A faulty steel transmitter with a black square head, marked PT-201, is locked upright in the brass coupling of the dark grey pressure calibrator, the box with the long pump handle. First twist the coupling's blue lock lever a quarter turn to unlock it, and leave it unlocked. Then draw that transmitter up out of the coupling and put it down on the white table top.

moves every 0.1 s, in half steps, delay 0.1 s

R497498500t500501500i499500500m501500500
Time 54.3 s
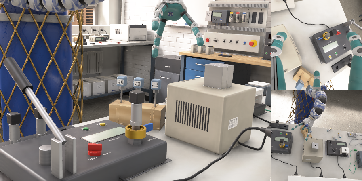C513 R524517482497581441400501508142t500418647i571541647m429541647e472477556

R502502494501496498500t500512500i490494500m510494500
R505510484504492498500
R511518470508486496500t500510499i491495499m509495499
R514526463511480496500t500507499i491495499m509495499
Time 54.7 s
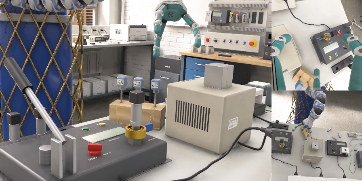C513 R525518481498581442400502505126t500429647i561535647m439535647e471477555

R515532456512478494500t500506500i490495500m510495500
R514536453512476494500t500505500i490494500m510494500e482508442
R514536450512474494500t500506500i489494500m511494500e479528427
R512538453509474495500t500507500i490494500m510494500e477546423
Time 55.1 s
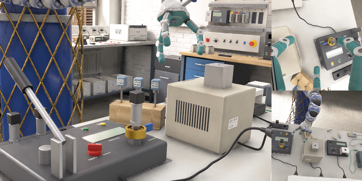C513 R528524474507585448400504493104t500437647i550529647m450529647e470475549

R507540452507472498500t500508500i490494500m510494500e472544429
R503544454506472499500t500508500i490494500m510494500e472544432
R495546455503472502500t500509500i490494500m510494500e468552431
R490548461500472503500t500509500i490494500m510494500e465560434
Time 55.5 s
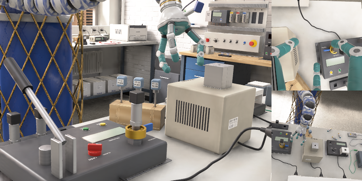C513 R530530466515587453403505478079t500446646i538522647m462522647e466482537

R483548466498474506500t500511500i490494500m510494500
R477552474497476510500t500512500i490494500m510494500
R474550482496478515500t500512500i490494500m510494500
R473542489495478516500t500512500i495497500m505497500
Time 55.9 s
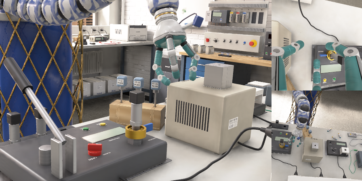C513 R528539461518587455407501464051t500460647i526515647m474515647e461491528

R472538496494478518500t500512500i496498500m504498500
R472536503494480518500t500503500i498499499m502499499
R474530510494480518500t500508497i486492494m514492494
R476528517495480516500t500505500i499499500m501499500
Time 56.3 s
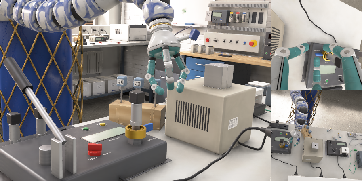C513 R523545460515587454412490454036t500471647i521512646m479512646e457497525

R479526519495478516500t500510497i491495496m509495496
R481522521496478515500t500516494i484491491m516491491
R485516522496476515500t500499501i505503502m495503502
R485514519497476513500
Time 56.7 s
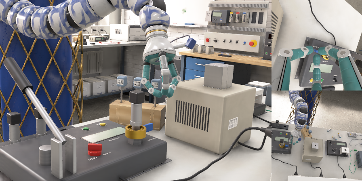C513 R520549463513587453420481443005t500485642i507504640m493504640e454503524

R489512514497476513500
R495504506498478509500
R500498503498484506500
hold
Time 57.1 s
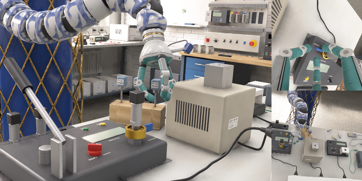C513 R519551465513587453429475434031t500476646i520512646m480512646e451506523

hold
R499498502
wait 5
R498496503
hold
hold
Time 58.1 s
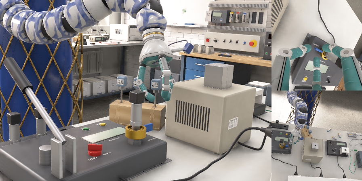C513 R519551465513587453431474432032t500476646i521512646m479512646e450507522

hold
R497502500
R494514495
R489528489
R479548481e478528483
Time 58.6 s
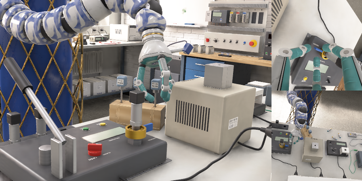C513 R518552464513587453431474432032t500476646i521512646m479512646e450507522

R476562476e469538478
R473570476e469542478
R476568481e472540483
R483558486
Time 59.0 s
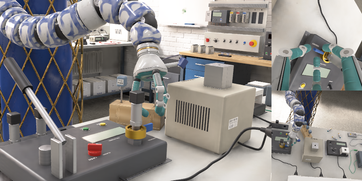C513 R514562460513587453431474432032t500476646i521512646m479512646e446512519

R489544491
R495528496
R496514499
hold
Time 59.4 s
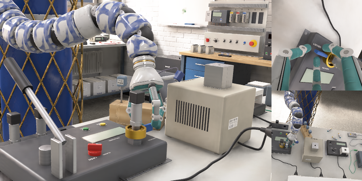C513 R513569459513587453431474432032t500476646i521512646m479512646e443517517

hold
hold
Rt500504500i496498500m504498500
hold
Rt500504500i496498500m504498500
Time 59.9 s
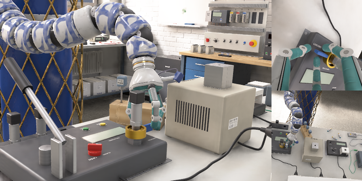C513 R513570458513587453431474432031t500477646i520512647m480512647e443518517

Rt500504500i496497500m504497500
Rt500504500i496498500m504497500
Rt500504500i496497500m504497500
Rt500504500i496498500m505498500
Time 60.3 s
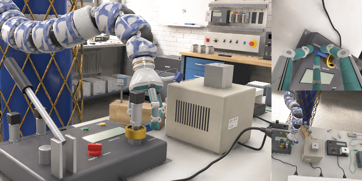C513 R512570458513587453431474432019t500483646i515509647m485509647e443518517

Rt500504500i496497500m505498500
Rt500504500i499500500m505498500
Rt500504500m502498500
Rt500504500m500500499
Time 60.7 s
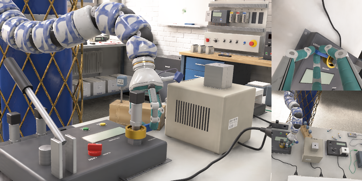C513 R512570458513587453431474432011t500487646i513507647m489506647e443518517

Rt500505500
Rt500502498i494497497m506497497
Rt500505497i489494495m511494495
R497498500500498500500t500506496i488493494m512493495
R495498503500490503500m511495494
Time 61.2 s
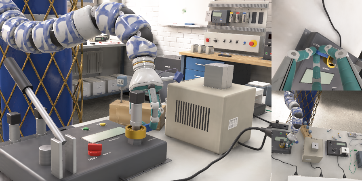C513 R512570459513587453431474432008t500490646i513506647m490505646e443518517

R491500508498480506500m511495494
R486500512497468510500m512495494
R482500514496458512500t500507496i488495493m512496494
R479498514494454513500t500508496i486494493m514495493
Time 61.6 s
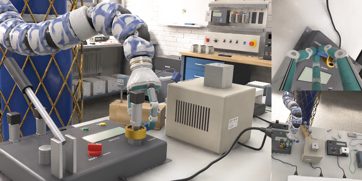C513 R511570460515587454441471425007t500490646i512506647m490504646e440519515

R477498513494452513500t500509495i485493491m515495492
R474500510493452515500
R473500509493450515500
R474498507493450515500i486492492
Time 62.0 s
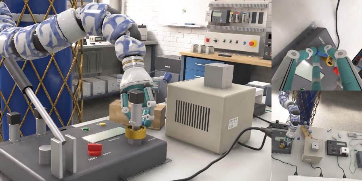C513 R507570462520587456465464413005t500492645i512506647m491503646e432522510

R472498506494450513500
R472498503493450512500
R470498502493452512500m516497491
R470498499492452514500
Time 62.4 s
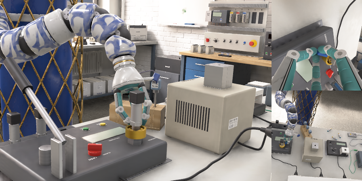C513 R503570463525587458494459409004t500492645i511505646m491503646e423523504

R471498498492450514500
R472498493490450513500
R472498493491450511500
R472498490491452511500t500506497
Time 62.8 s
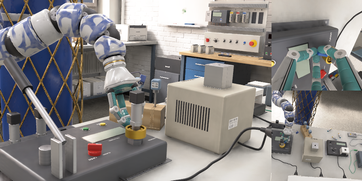C513 R499570462530587462522455414003t500493645i511505646m492504646e415524499

R473498489491452511500e461516475
R476498486489452511500e461516475
R477498484489452511500
R478498485490458510500
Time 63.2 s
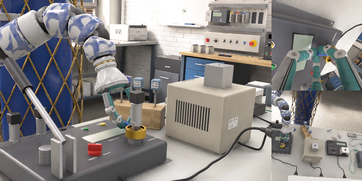C513 R494570460534587466547452426003t500493644i511505646m492504646e408526495

R483498486492464507500
R489498491495476503500
hold
hold
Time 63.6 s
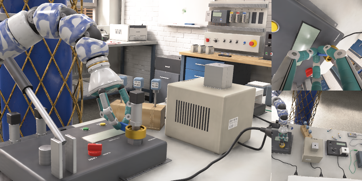C513 R492570458537587469562452438002t500493644i511504646m492504646e403526491

hold
Rt500505498i486495492m516496491
Rt500503499i488496494m514497493
R500494503t500502499i494498497m507499496
R498486503t500500499i500499500m500500499
R498474503t500498500i502501500m498501500
R496458505t500496500i503502500m497502500
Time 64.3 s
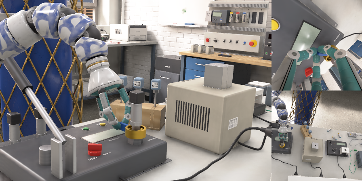C513 R492569458537587469563452439004t500492645i512504646m491504646e403526491

R498442506497502500500t500489501i508507500m490506501
R501424506496504499500t500479502i516512500m482511501
R510420497493504499500t500481501i513509500
R521426483493506499500
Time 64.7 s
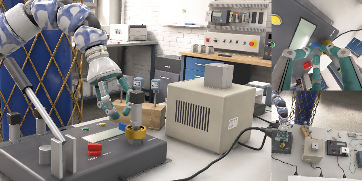C513 R491561459537587467562451439025t500481646i520510647m483509646e403522490

R533446475t500495500i503502500m495503500
R535474472496504499500
R532496472
R531506474t500499500
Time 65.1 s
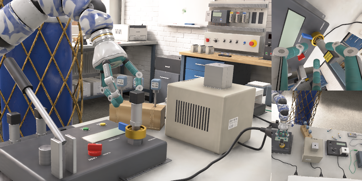C513 R495552455537586464560449439048t500468646i528516646m472516647e409516490

R530510475
R527512475
R522508482
Re516510505
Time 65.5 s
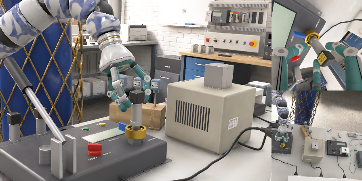C513 R500553450537586464560448439049t500468646i528516647m472516647e414516491

R505502497
hold
hold
hold
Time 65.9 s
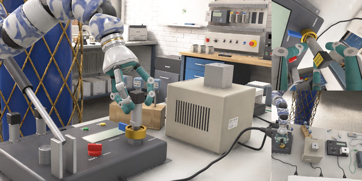C513 R502554448537585463560448439049t500467646i528516647m472516647e417517491

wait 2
Rt500505500i496498500m505498500
hold
Ri496498500m505498500
Rt500505500i496498500m505497500
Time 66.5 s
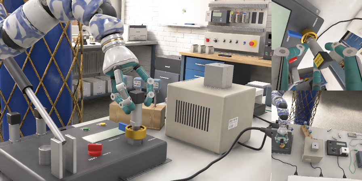C513 R502554448537585463560448439042t500471646i526514647m475515647e417517491

Ri496498500m505497500
Rt500504500i496498500m505497500
Rt500505500i496498500m505497500
Ri496498500m505497500
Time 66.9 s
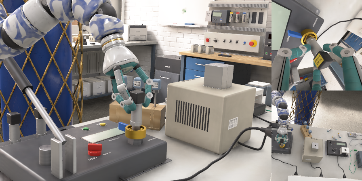C513 R502554448537585463560448439032t500476646i521512647m480512647e417517491

Rt500505500i499500500m505497500
Rt500505498i492496497m508495496
Rt500517491i477487486m523487485
Rt500523487i469482479m530483478
R500494503
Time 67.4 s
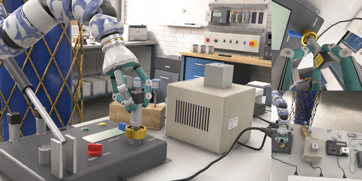C513 R502554448537585463560448439023t500481645i519510646m484509646e417517491

R499488504i470484480
R499482504t500522487i468483478m531483477
R499476504t500525485i465482474m534482473
R499464504t500528482i462481470m537481468
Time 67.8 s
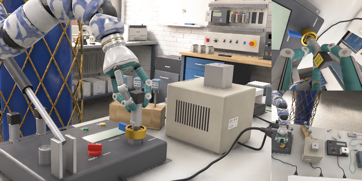C513 R502554448536586463560448439022t500482645i519509646m484508646e417517491

R496454505t500529481i463480469m537480467
R497458500t500528483i463479469
R500458500t500527483
R502464501
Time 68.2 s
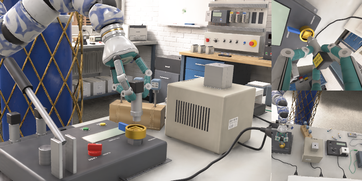C513 R501547448537585463560448439021t500483644i518510646m484507646e417514490

hold
R500486503
hold
hold
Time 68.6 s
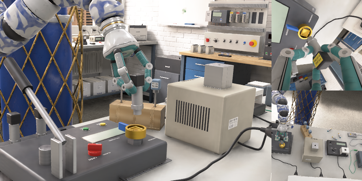C513 R502544448537585463560448439021t500483644i518509646m484507646e418511490

hold
R502498517500494500500
R505500535500488503500m537482468
R510502561500478503500
R514502582502470504500
